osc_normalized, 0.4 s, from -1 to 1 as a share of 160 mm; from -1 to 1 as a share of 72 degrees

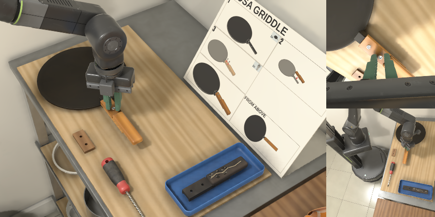R 471 -318 69, 0 1 -100, 36 -93 0, 14. Camera -215 -880 996, 58 35 -73, 52 -86 0

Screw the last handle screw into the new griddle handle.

[0.002, 0.001, 0.001, -0.001, -0.002, 0.595, 0.75]
